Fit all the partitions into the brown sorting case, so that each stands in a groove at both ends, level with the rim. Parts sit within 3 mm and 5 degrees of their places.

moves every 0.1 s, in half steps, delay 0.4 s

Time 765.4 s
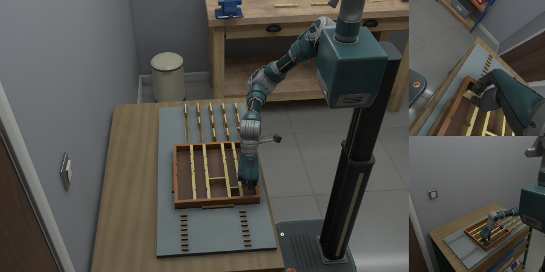C541 R536813536494599515504516401001t514537624i524552625m506553625r489543556l478542551e555762631

hold
R502514500
R502528500
R502532500
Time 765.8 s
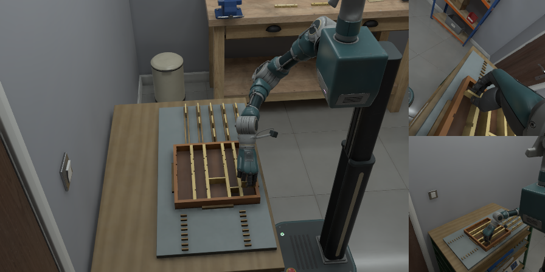C541 R536814538494600496506496400001t515537624i525553626m506553625r489543556l478542551e560762640

R502526500
R502516500
hold
hold
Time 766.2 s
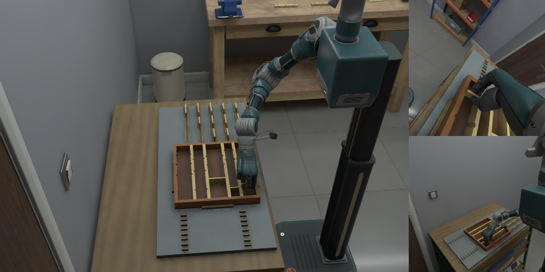C541 R536817538495600496506496400001t515537624i525553626m506553625r489543556l478542551e561763640

Rt502513496i498494498m499494498
R502498500t501504499i499498499m500498499
Rt500499500i500501500m500501500
Rt500498500i500501500
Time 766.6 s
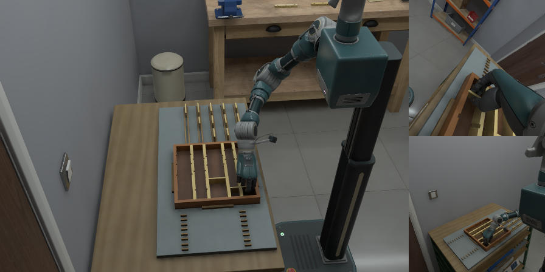C541 R536821538495600496506496400001t515537624i525553626m506553625r489543556l478542551e562764640

Rt500498500i500501500m500501500
Rt500498500i500502500m500502500
Rt500495500i500507499m500507499r500499501l500499501
Rt500493500i499512499m500510499r501497503l500499504
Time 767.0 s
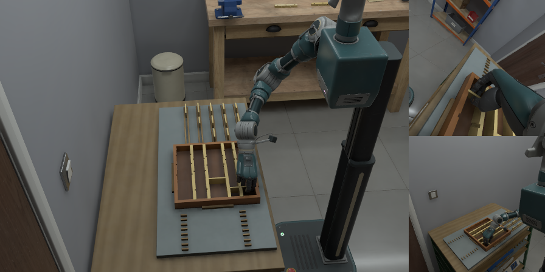C541 R536821538495600496506496400004t515536624i525554626m506555626r489543556l478542551e562764640

R502484500t500495500i499509500m500508500r500498506l500499503
R501458504500502500500r500499504l501498504e487484514
R485452533500514500500r500500503l501498503
R467466574502532500500i500499500r500500502l501499503
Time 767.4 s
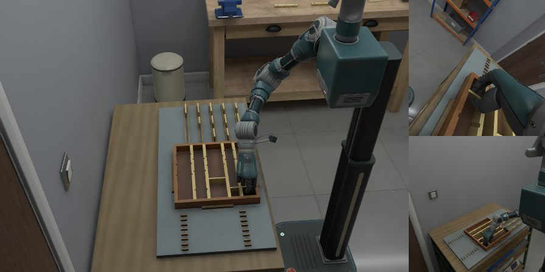C541 R536821538494600496506496400012t515532624i525559625m506559625r490542557l478541552e562764640

R456484604501544498500r500500502
R450494613500548498500r500500502l501500502
R448500612500550498500r500500502
R448500612501550498500r500500502
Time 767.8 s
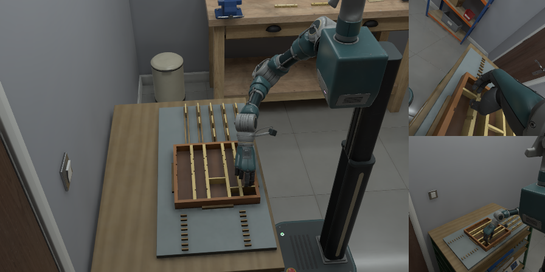C541 R533813543494600497498497400022t515528624i524566626m506565625r490540562l478539557e561761644

R448500612501550498500r500500502l500500501
R448500612501550498500
R448500612500550498500
R448500614500550498500
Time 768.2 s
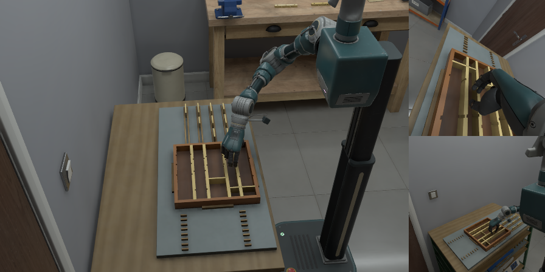C541 R522812568495600499462497407022t515528624i524565626m506565625r490540565l479539559e570756661

R448500614500548498500
R448500614500548498500
R448500612500550498500
R448500612501550498500
